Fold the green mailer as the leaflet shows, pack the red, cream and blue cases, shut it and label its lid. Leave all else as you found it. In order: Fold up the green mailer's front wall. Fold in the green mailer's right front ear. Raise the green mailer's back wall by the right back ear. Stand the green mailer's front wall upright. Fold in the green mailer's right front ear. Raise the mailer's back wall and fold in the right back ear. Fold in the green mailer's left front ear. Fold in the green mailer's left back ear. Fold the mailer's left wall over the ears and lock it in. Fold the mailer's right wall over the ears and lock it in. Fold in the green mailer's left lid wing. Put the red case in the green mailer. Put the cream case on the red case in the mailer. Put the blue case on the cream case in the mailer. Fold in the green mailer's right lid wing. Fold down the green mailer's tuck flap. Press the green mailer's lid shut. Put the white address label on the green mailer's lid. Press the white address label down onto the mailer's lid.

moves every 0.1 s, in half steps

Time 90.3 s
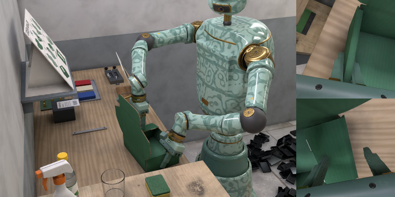C528 R481709585498600498454501589073e489631654 L506728534456587478454500589009e586657506

R498536496466500497500
R503532490470498502500
R510520479485500509473
R510510481495500508500
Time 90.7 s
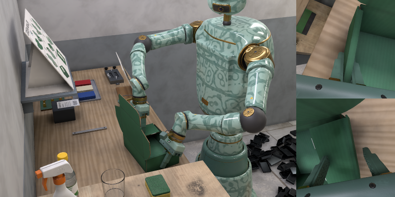C528 R482715582496598479454517587055e486637661 L506728534456587477454500589009e586657506

hold
hold
R500506500500500504500
R496518498504502520500
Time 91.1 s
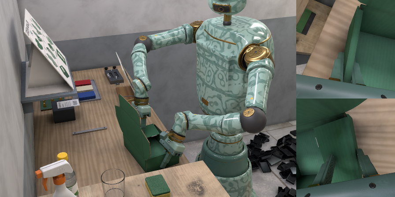C528 R482716581493597478453516587046e486637660 L506728534456587478454500589009e586657506

R492530499507506536500
R492534499505506538500
R492534499501504534500
R488536503494502529500
